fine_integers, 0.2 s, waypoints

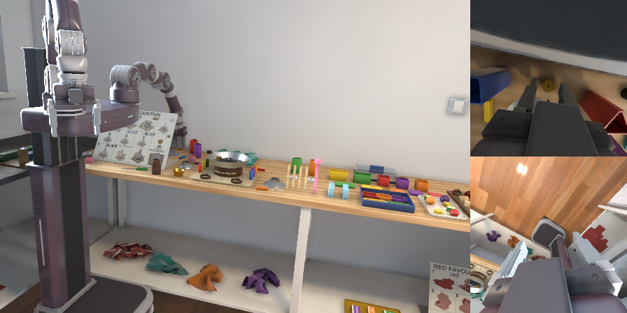R 276 -407 1137, 0 0 -100, -71 -70 0, 94. L 67 764 831, -1 25 -97, 100 1 -1, 44. Base. Camera 922 -1208 1337, -24 94 -25, 96 26 6
27609,-40717,113667,-28930,12161,17,9400,6723,76426,83128,-20684,-20951,-2593,4416,0,0,0

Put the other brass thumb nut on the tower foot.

27590,-40699,113679,-28925,12160,32,9400,6785,76469,82108,-20406,-21141,-2567,4416,1,14,0
